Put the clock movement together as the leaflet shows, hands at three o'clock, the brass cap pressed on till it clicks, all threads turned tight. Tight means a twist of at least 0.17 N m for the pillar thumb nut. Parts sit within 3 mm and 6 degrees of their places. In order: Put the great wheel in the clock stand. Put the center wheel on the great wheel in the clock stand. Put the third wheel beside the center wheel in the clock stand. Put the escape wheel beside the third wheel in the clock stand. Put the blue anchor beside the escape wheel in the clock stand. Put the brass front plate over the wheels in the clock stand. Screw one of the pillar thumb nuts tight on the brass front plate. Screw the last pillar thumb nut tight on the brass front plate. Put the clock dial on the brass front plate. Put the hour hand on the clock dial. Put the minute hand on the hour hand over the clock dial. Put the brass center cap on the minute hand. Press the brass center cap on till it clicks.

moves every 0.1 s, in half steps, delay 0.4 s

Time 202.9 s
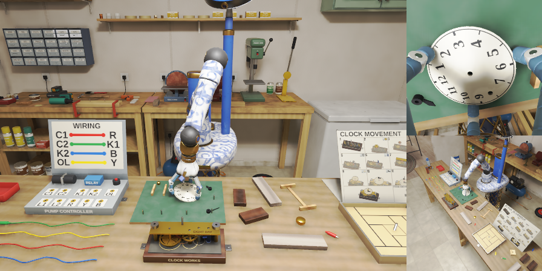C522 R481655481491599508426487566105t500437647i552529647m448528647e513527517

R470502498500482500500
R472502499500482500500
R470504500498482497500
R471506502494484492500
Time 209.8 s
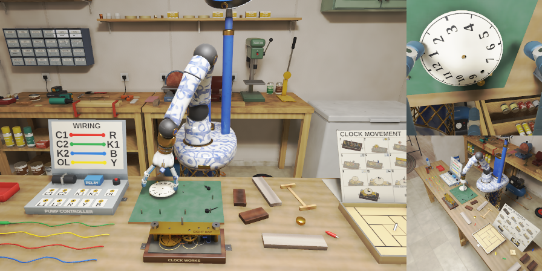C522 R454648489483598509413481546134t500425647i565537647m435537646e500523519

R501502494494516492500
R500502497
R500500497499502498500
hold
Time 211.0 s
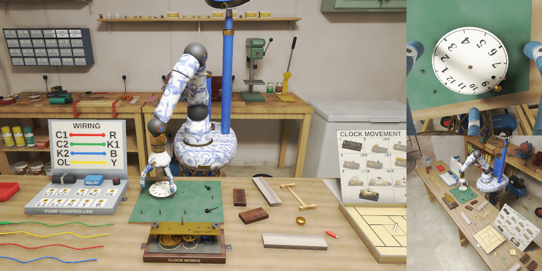C522 R455650486500600500429500571134t500425647i565537647m435537646e492523519

R500502500
hold
hold
Rt500503500i498499500m503498500
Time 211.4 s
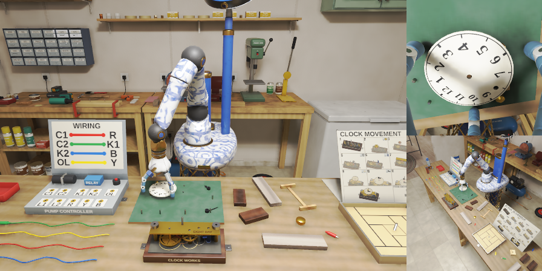C522 R455656486500600500429500571134t500425647i565537647m435537646e490525515

Rt500509500i493496500m508496500
Rt500512500i490494500m511494500
Ri490494500m511494500
Rt500497500i499499501m502499501
Rt500498501i497498501m505497501
Rt500503501i492496501m509494501
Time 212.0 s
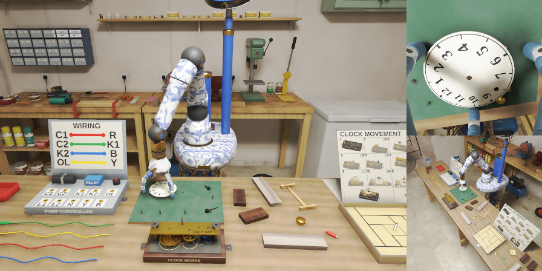C522 R455656486500600500429500571127t500429647i562536647m438535646e490526515

Rt500508501i489494501m511493501
Rt500510500i489494500m511494500
hold
Ri489494500m511494500
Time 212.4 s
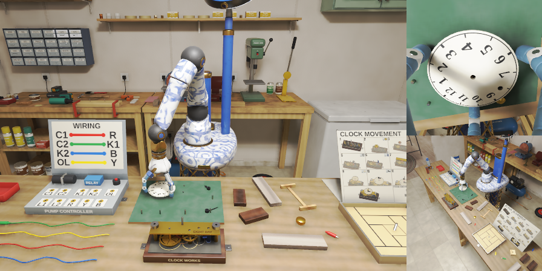C522 R455656486500600500429500571115t500432647i556532647m445532647e490526515

R500498500
hold
R500494500
R500490500
R500488500
R500490500
R500492500
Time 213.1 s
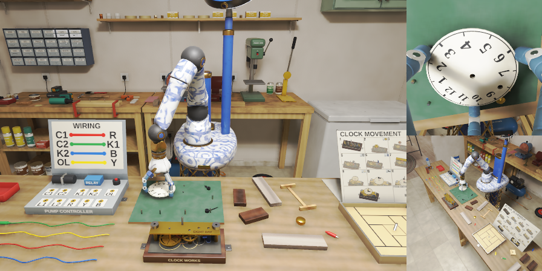C522 R455656486500600500429500571110t500434647i554531647m448530647e490525515

hold
hold
hold
hold
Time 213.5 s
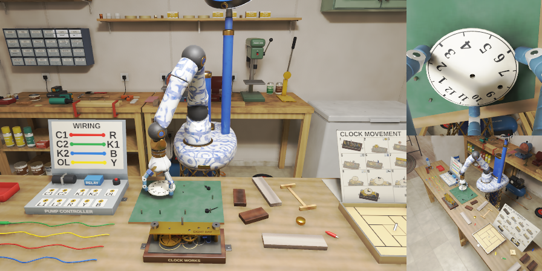C522 R455654486500600500429500571110t500434647i554531647m448530647e491525516

R500484500500498500500
R500464500500496500500
R504436492500490500500
R507416482500480500500
R513408465500472500500
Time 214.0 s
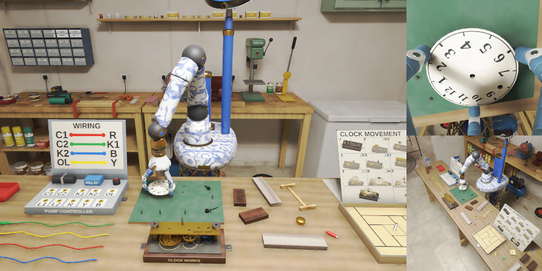C522 R455653486500600500429500571110t500434647i554531647m448530647e491524516

R521416448501468502500
R526430432503466500500
R531448423502462499500
R534464416500460500500
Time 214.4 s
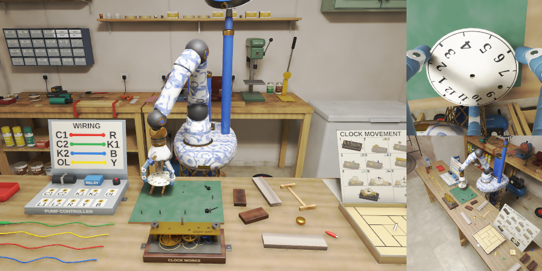C522 R456637482500600499421501561110t500434647i554531647m448530647e494518527

R536476412498458501500
R536486409500458500500
R536492409499458498500
R534498410497458500500
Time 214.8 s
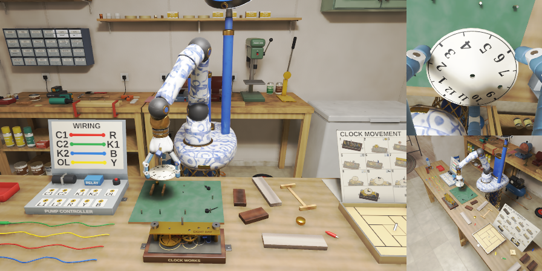C522 R462625467500600500407500537110t500434647i554531647m448530647e497519526

R536500409497458500500i490493500m511495500
R536504406497460500500
R535506405497464500500
R538510405497466500500
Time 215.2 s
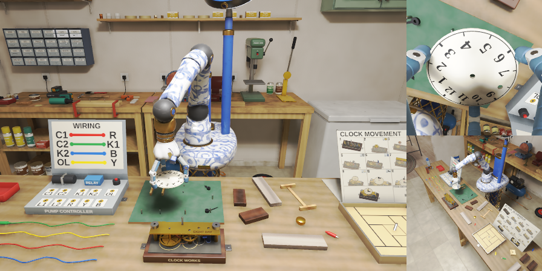C522 R468623450500600500401500511110t500434647i554531647m448530647e498523518

R536518406499468498500
R530530421499476498500
R522538440497482500500
R513536467
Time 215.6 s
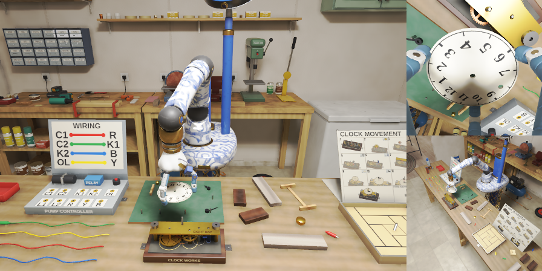C522 R477624427500600500402500480110t500434647i555531647m449531647e498537502

R504528489
R499516498
Ri488494501m509493500
hold
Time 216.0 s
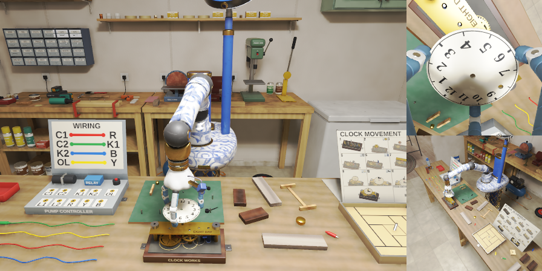C522 R481630415500600500406500466110t500434647i555531647m449531647e497548494

hold
R498500501
R498504501503500500500
R498504501
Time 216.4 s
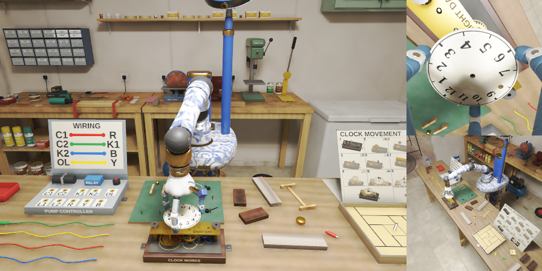C522 R481633414500600499406500467110t500434647i554531647m448531647e497551492

R498504501
R500504503
R501506502
R500506500m511495500
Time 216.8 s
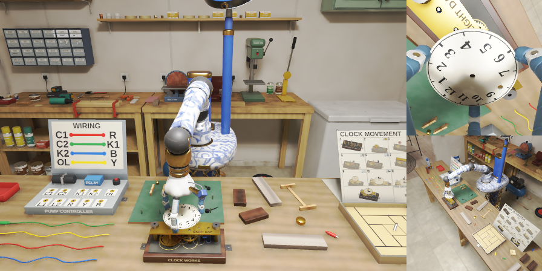C522 R481634414500600500406500467110t500434647i554531647m448530647e497551492

R500506500
R500504500i490491500m506498500
Rt500508501i492490500m501500500
hold
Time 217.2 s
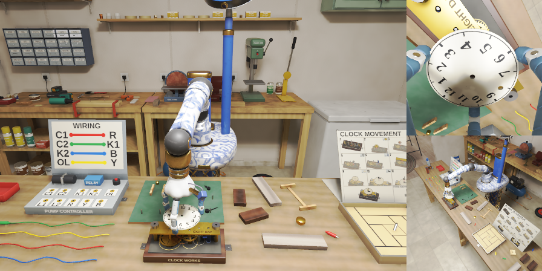C522 R481635415500600500406500467108t500435647i553531647m449529647e497552492

Ri493489500
hold
hold
hold
hold
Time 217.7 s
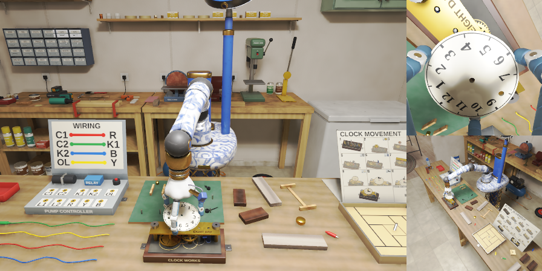C522 R481636415500600500406500467103t500435647i552532647m455527647e497552492

Ri493489500m499500500
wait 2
R498498501i492492500m504497500
R498496501499500498500
R500496500495502494500i492491500m501499500
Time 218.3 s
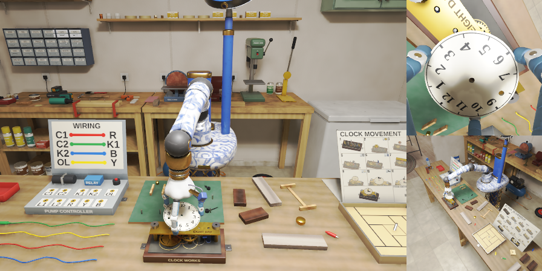C522 R481636415500600500406500467103t500435647i553530647m454527647e497552492

R499496498490502490500
R499498498489500489500
R500500500489498486500
R500500500489500486500
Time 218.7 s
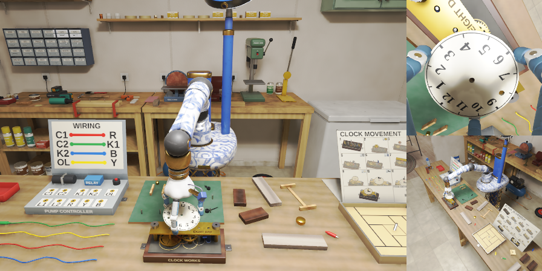C522 R481636415501600499406501467102t500435647i553530647m455526647e497552492

R497498500489500486500
R499498498491500489500
R499500498492500493500
hold
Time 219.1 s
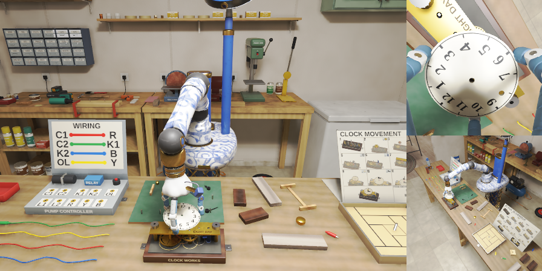C522 R481636414511599490406507467103t500435647i552530647m455527647e493547495

R500498500
hold
hold
hold
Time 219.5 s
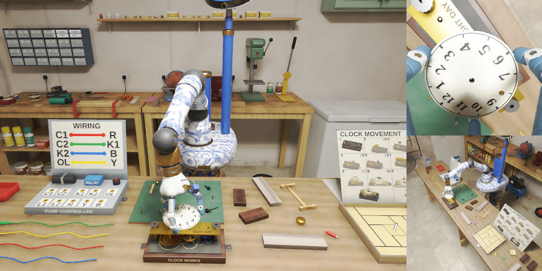C522 R482636414516598485406510466103t500435647i552530647m455527647e491545496

R501502502
hold
R501502502
R498502501
R498504501
R500504500
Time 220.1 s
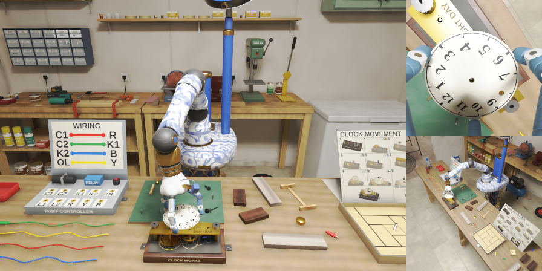C522 R482636414516598485406510466103t500435647i552530647m455527647e491545496

R500504500
hold
R500504500
R500504500
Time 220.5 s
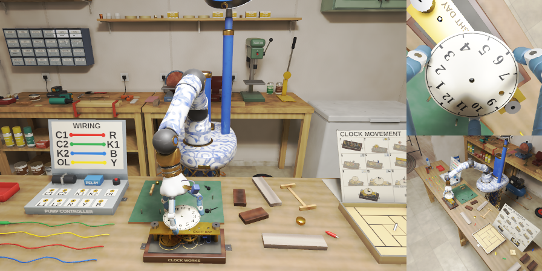C522 R482637414516598485406510466103t500435647i553530647m455527647e491545496

R500504500
hold
hold
hold
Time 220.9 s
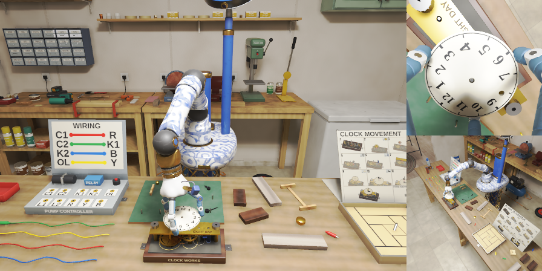C522 R482637414516598485406510466103t500435647i552530647m455527647e491545496

R500504500
R500506500
R498510501
R498512501
R500514500
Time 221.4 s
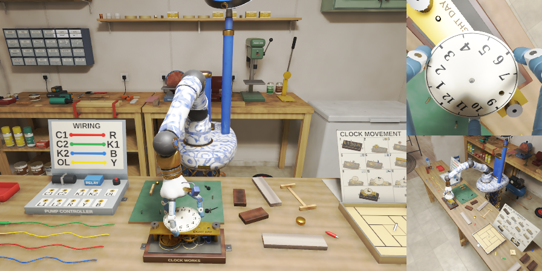C522 R482638414516598485406510466103t500435647i552530647m455527647e491545496

R500514500
R500510500
R500506500
hold
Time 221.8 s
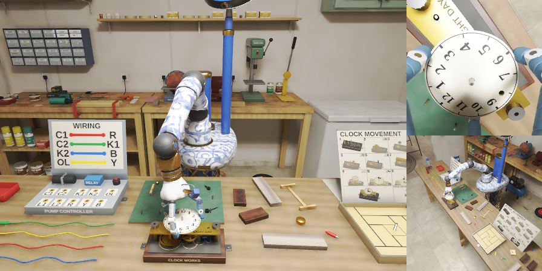C522 R482641414516598485406510466103t500435647i553530647m455527647e490547495

hold
hold
R500502500
R500504500
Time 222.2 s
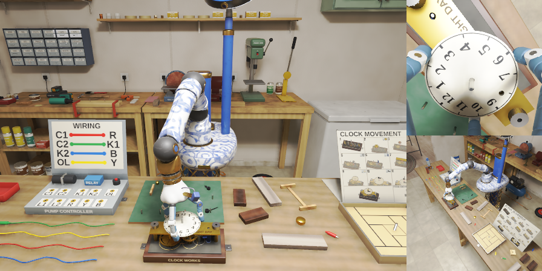C522 R482643414516598485406510466103t500435647i552530647m455527647e490547494

R500504500
R498504501
hold
hold
R500500500
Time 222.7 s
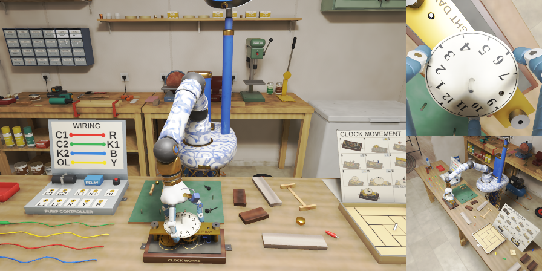C522 R482643414516598485406510466103t500435647i552530647m455527647e490548494

hold
Rt501507501i491491501
Rt501504501i495493501m497502501
Rt501497501i504500502m488507502
Rt500489501i512506502m484509502
Rt500488500i514509500m479512499
Rt500489499i511508498
Rt500494499i508506498m491505498
